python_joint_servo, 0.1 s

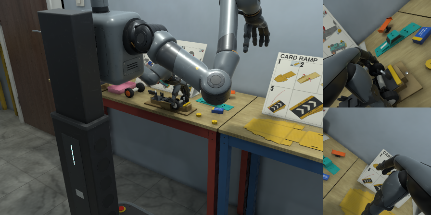R joints -11 61 45 133 74 -98 19, 412 -445 363, 0 0 -100, 100 0 0, 96, tips 17 -13 122, 29 106 123, 6 107 125, -18 107 121. L joints 55 23 -94 112 12 -91 108, 419 -96 56, 6 -1 -100, -100 1 -6, 91, tips 16 10 121, 28 -97 124, 6 -97 123, -19 -121 116. Torso joints 695. Base. Camera -785 -938 673, 71 57 -41, 61 -79 -4
right.servo_j([-0.186, 1.069, 0.778, 2.327, 1.287, -1.707, 0.332])
right.gripper.move(0.096)
right.move_thumb(0.017, -0.013, 0.122)
right.move_index(0.029, 0.106, 0.123)
right.move_middle(0.006, 0.107, 0.125)
right.move_ring(-0.018, 0.107, 0.121)
left.servo_j([0.968, 0.401, -1.641, 1.950, 0.203, -1.588, 1.891])
left.gripper.move(0.091)
left.move_thumb(0.016, 0.010, 0.121)
left.move_index(0.028, -0.097, 0.124)
left.move_middle(0.006, -0.097, 0.123)
left.move_ring(-0.019, -0.121, 0.116)
torso.move(0.695)
base.move(0.000, 0.000, 0.000)

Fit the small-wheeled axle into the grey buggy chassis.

left.servo_j([0.968, 0.400, -1.642, 1.946, 0.202, -1.585, 1.891])
left.gripper.move(0.076)
left.move_thumb(0.015, 0.008, 0.121)
left.move_index(0.028, -0.095, 0.124)
left.move_middle(0.006, -0.094, 0.124)
left.move_ring(-0.019, -0.120, 0.115)
